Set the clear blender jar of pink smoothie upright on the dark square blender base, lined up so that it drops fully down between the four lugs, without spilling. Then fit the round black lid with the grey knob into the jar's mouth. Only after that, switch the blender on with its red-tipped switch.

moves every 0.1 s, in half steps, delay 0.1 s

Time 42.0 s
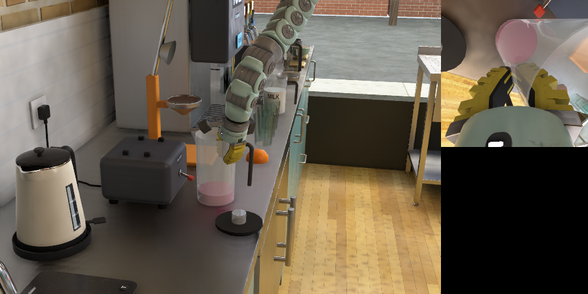C521 R503632583482594529450466579004e535556589

R500466502e498464498
R498446502e506454498
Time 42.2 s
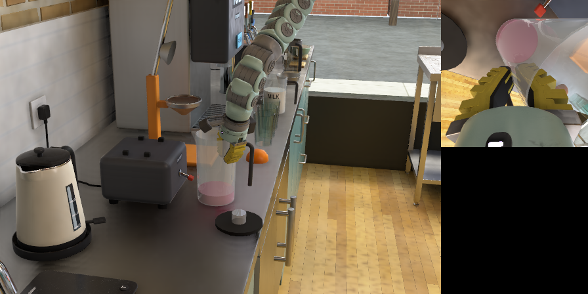C521 R503631583482594528449467580003e534554589

R496436498e512450497
R498438498e514452499
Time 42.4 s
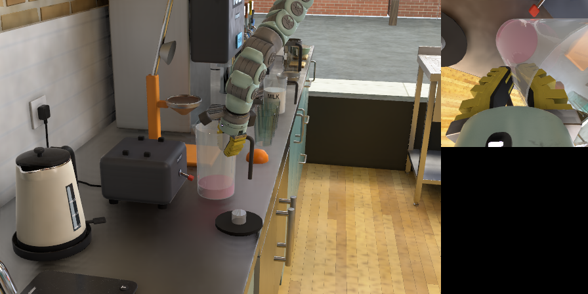C521 R503626583482594528449466579003e535550589

R498448498e504452496
R500468500e490462495
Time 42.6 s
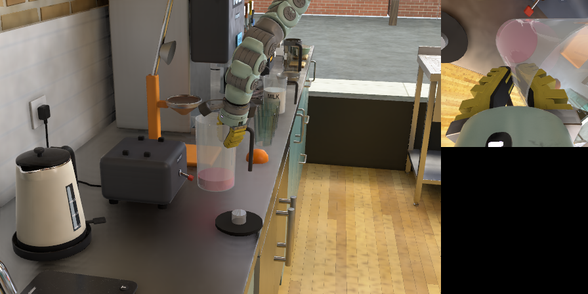C521 R503620583482594528450466580003e536545589

R502486500504500502500e493482492
hold
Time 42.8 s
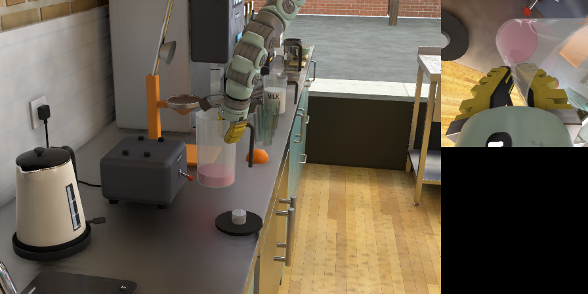C521 R503618583482594528449466579003e535541589

hold
hold
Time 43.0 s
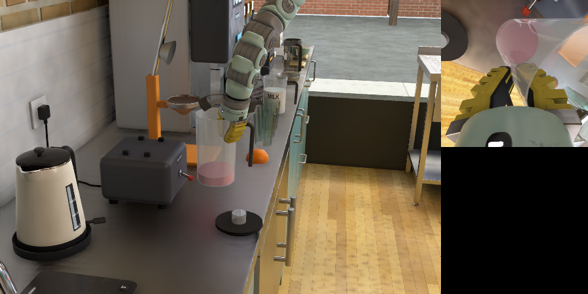C521 R503618583482594529450466579003e534540589

hold
R496476498502492504500e520498503
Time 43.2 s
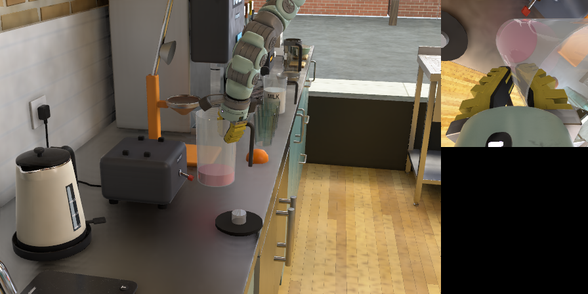C521 R503618583482594529450466579003e535540589

R494454496502486504500e548498501
R490432495502482504500e564490492
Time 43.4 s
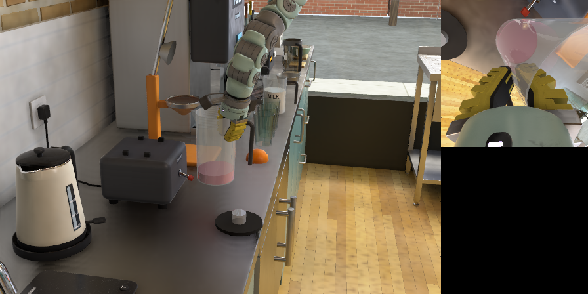C521 R503616583480594529447465577003e536541589

R490424499502476502500e563478480
R486416505504472504500e551464477
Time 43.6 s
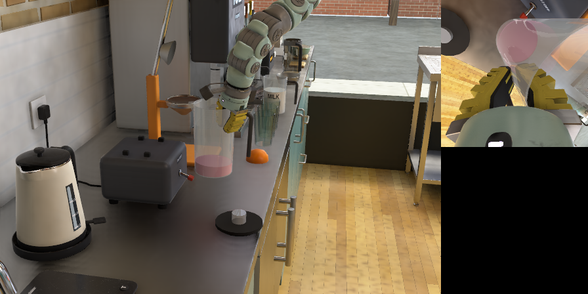C521 R503609583479594527443465574003e542540589

R480408503504468504500e540456473
R469410510504466502500e519462481
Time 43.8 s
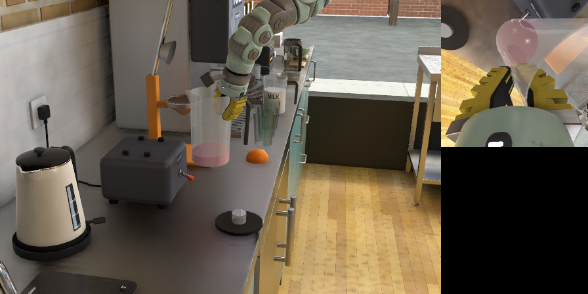C521 R502601583476594525436465568003e548536587

R441422516504462502500e486478499
R417446524504464504500
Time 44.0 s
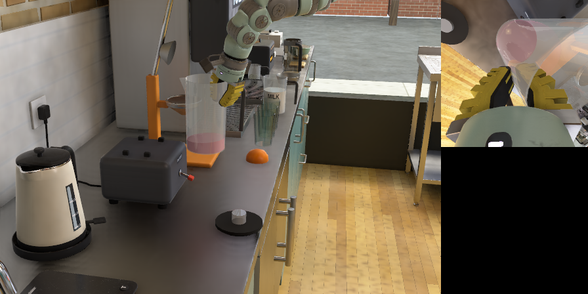C521 R498592585474594522428466560003e550532584

R397470521502466506500
R391486525500472506500
